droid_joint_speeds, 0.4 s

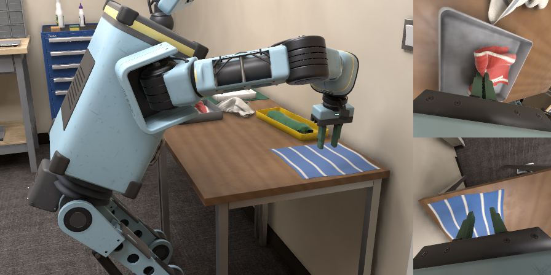R joints 136 35 -120 89 -69 65 -44, 565 -195 882, 0 14 -99, -100 0 0, 35. L joints 136 96 -123 89 -64 77 -10, 364 551 824, 3 -44 -90, 4 -89 45, 3. Torso joints 381. Base. Camera -175 -1351 1381, 28 90 -34, 95 -31 -1

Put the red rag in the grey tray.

[0.00, 0.00, 0.00, 0.00, 0.00, 0.00, 0.00, 0.68, -0.10, -0.12, -0.12, -0.37, 0.35, 0.01, -0.39, 0.99, 0.000, 0.000, 0.000, 0.000]
